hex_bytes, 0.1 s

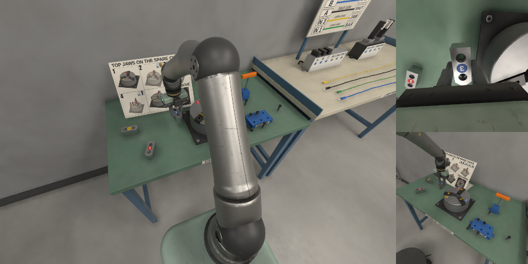R -108 571 600, 0 100 0, 88 0 48, 35. Camera 1487, 0 77 64, 100 0 0

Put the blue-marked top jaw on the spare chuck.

7E28F175E8007FEA47C5F
